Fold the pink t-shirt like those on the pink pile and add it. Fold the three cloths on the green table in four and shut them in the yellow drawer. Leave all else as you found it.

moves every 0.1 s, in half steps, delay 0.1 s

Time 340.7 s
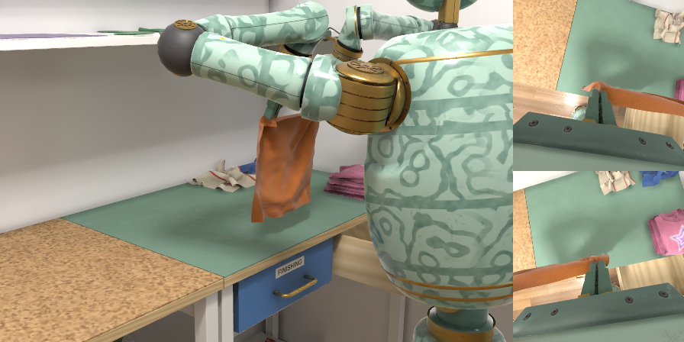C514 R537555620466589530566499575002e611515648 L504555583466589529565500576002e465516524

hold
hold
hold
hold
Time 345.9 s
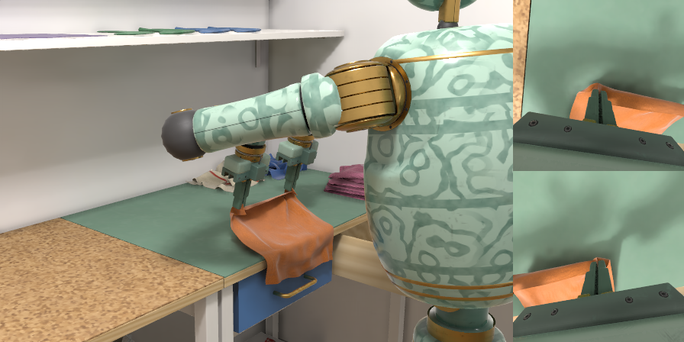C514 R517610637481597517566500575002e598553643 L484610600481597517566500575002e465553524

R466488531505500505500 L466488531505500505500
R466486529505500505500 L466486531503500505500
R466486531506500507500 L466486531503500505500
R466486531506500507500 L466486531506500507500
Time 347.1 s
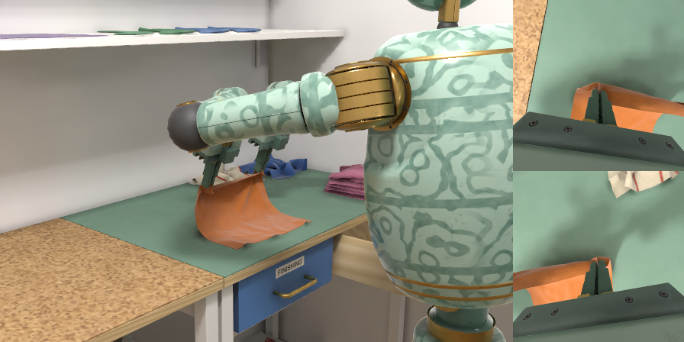C514 R500602652472593525566500575002e587550637 L467602615472593524566500575002e467551531

hold
hold
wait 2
R504498493502502501500 L504498493502502501500
R508500484503504503500 L507500488505504503500
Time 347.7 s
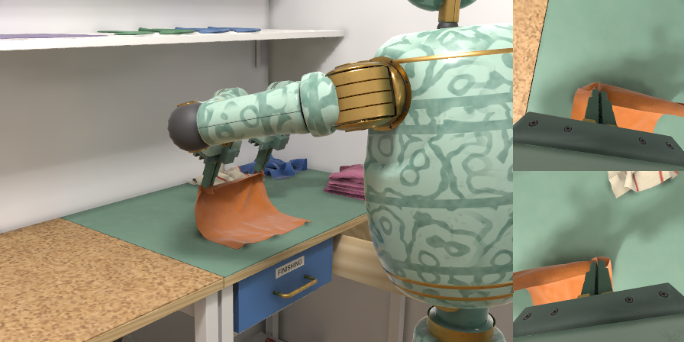C514 R500602652472593525566500575002e587550637 L467602615471593524566501575002e467551531

R515502476505504503500 L510502481505504503500
R517504469505504505500 L513504476505504505500
R519508469506504507500 L516506473505504505500
R519510469506504507500 L516510473505504505500
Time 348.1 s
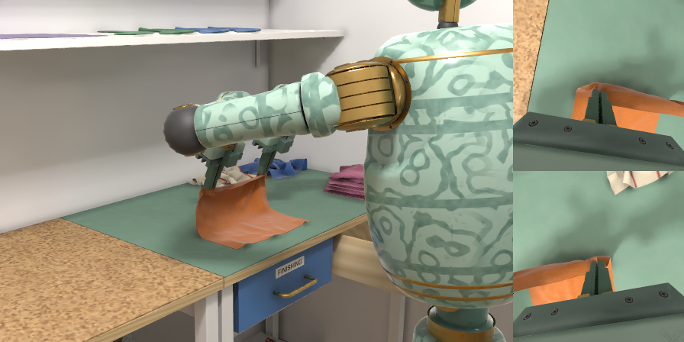C514 R503603647469591529568500573002e592552640 L469603611469590529568500573002e465553525

R522510470505506505500 L517512475505504505500
R522512472505504503500 L519512477505504505500
R523516474503502503500 L521514476503504503500
R523518476 L521518476502502501500
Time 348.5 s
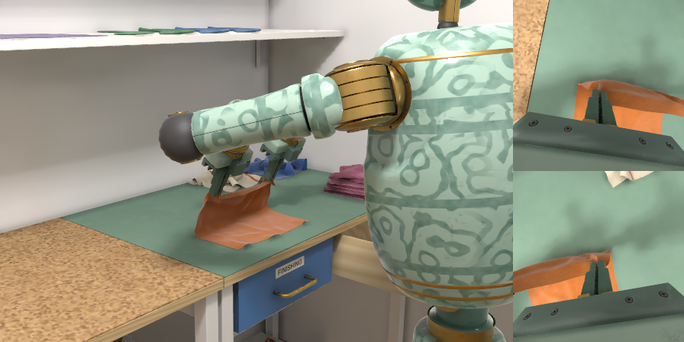C514 R507605641467588533570499571002e595554641 L472605606467588533570500571002e464554520

R523520476502502501500 L521522476
R524522478 L522524478500500502500
R524524478 L524524480500502502500
R522524478500500502500 L522524480502502501500
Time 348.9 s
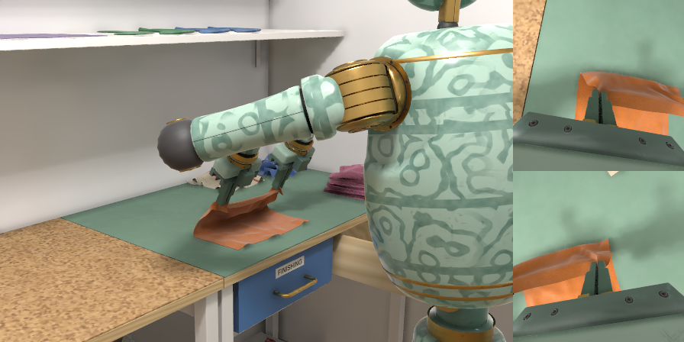C514 R513610636466587535571499570002e599558642 L478610601466587535571500570002e465558517

R522526478 L522524478
R522524478502502501500 L521524476500500502500
R522524478 L522524478
R522524478 L522524478
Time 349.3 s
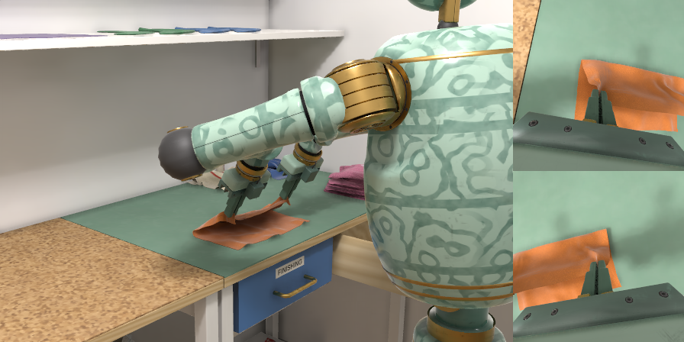C514 R517616631465587536572500570002e601562641 L482616596465587536571500570002e465562514

R522524478 L522524478
R522524478 L522526478
R517520484 L519520483
R513514487 L513514487
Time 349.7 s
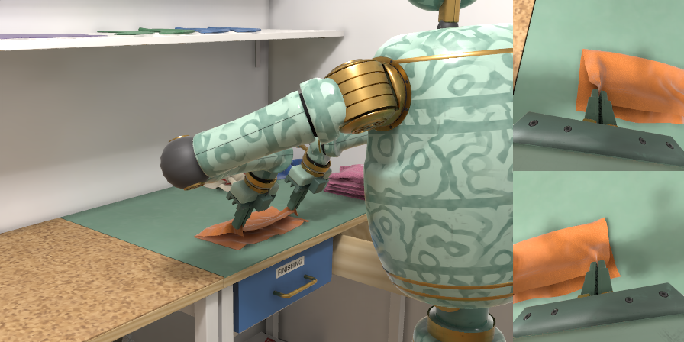C514 R522621626465587536572500570002e604566641 L487622592465587536571500570002e466565512

R506508492 L506506492
hold
hold
hold
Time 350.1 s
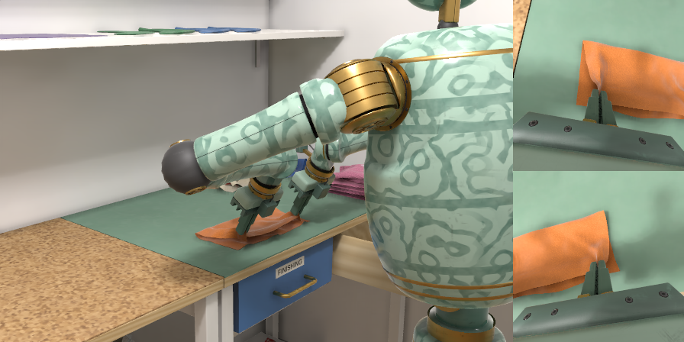C514 R523623625465587536572500570002e604567640 L488623591465587536571500570002e467566512

R507506494500496500500 L508508490500498500500
R512514489500494500500 L512516483500496500500
R509516486 L514518489
R501514487 L512514497
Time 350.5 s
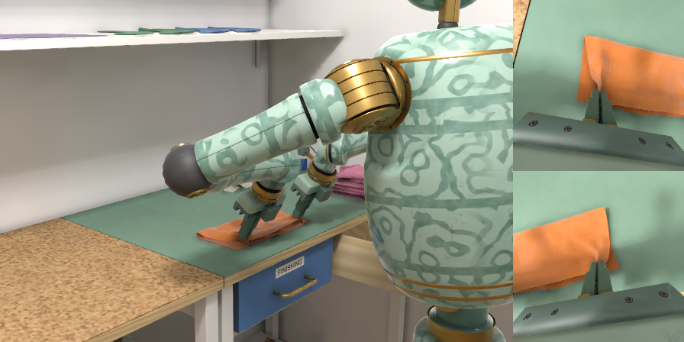C514 R524625623464587535570500572002e605568640 L490626588464587535570500571002e467567511

R496514493 L507512502
R497512495 L503510503
L502506501
hold
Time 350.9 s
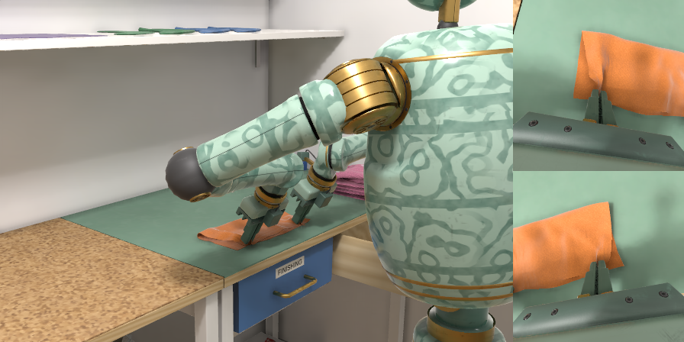C514 R524628622464587535570500572002e604569639 L491628589464587535570500571002e468569512

hold
R503500503500500500507 L499500496500500500507
R505502505500500500511 L497502495500500500511
R508502506 L494502493
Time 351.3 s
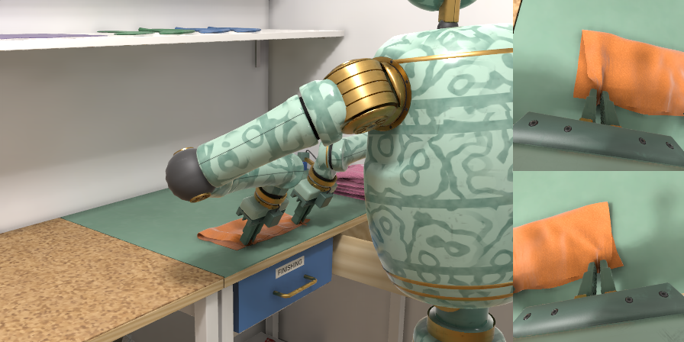C514 R524628623464587535570500572013e605569639 L491628588464587535570500571013e468569511

R508500506500500500506 L492500494500500500506
R505498505 L494500493
R505498505500500500505 L494502493500500500505
R505500505 L494502493
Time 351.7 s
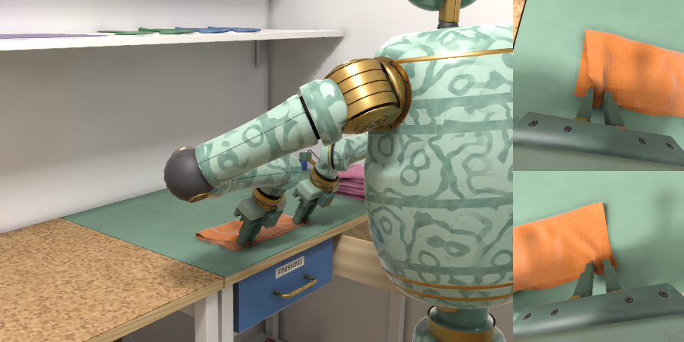C514 R525628624464587535570500572024e607569640 L489628587464586535570500571024e468568509

R505500505500500500506 L494500493500500500506
R505500505 L494502493
R505498505e506492507 L494502493
R505498503 L497500495
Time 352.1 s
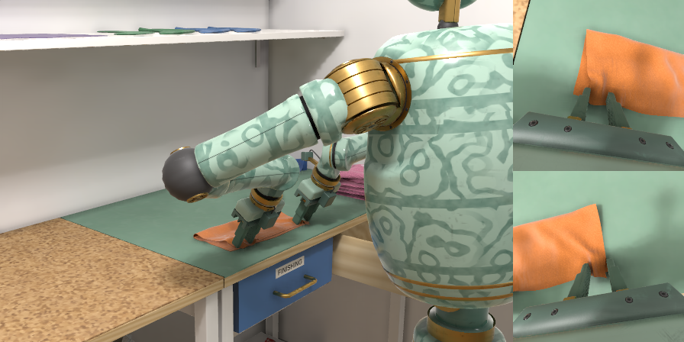C514 R527628625464587535570500572030e608569641 L488628586464586536570500571030e467568508

hold
hold
hold
R500488500 L500488500
R500476500 L500472500e491482504
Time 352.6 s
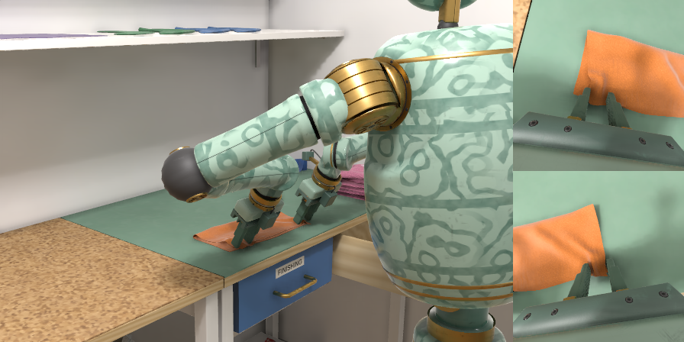C514 R527628625465587535570500572030e608568641 L488628586464587535570500571030e467567507

R500472500 L500464500496508499500
R501474498 L500466500491516496500
R502478500 L497472503486524495500
R500484498 L497480503485530495500
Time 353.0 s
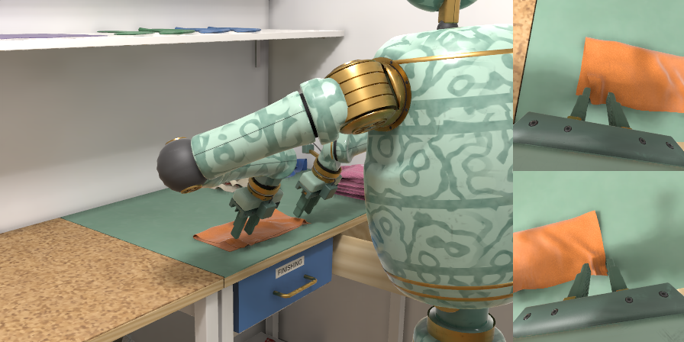C514 R527623625464587535570500572030e608566642 L488622586468588534574501567030e465563508

R500488498 L495484503485530495500
R501490498500502500503 L493484504482530494503
R501490498 L493484506482530494500
R501490498 L491486506485530495500
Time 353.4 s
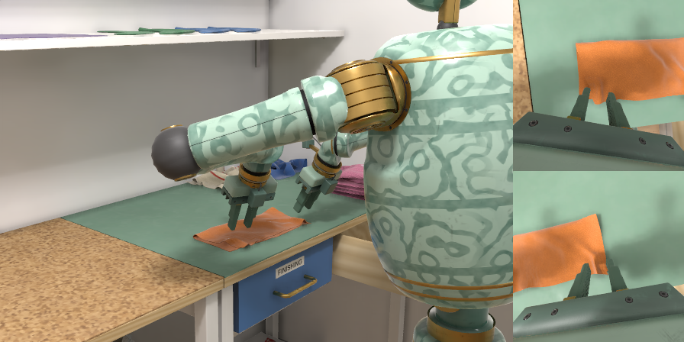C514 R527620625465587535570500571033e607565643 L486617587480594528589506546033e463557508

R501490498498500500500 L489488507485532495500
R501490498 L489488507484532494500
R501492498 L492490508484530494500
R501494498 L490490509483530496500
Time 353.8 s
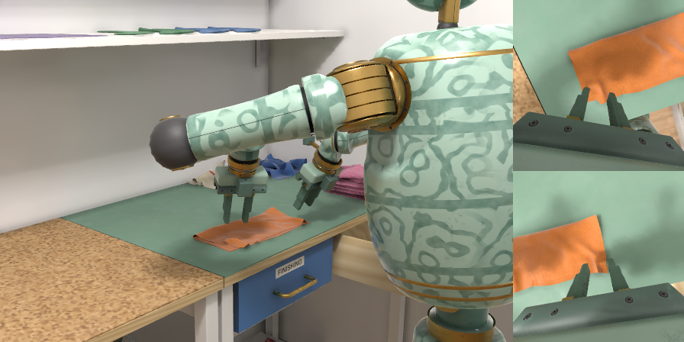C514 R527618624465587534570501571033e607564643 L484615588490597520597506522033e462554511

R501494496 L489490507483530496500
R501494496500502498503 L487492507485530495503
R499494496 L489494507485530495500
L489496507485532495500
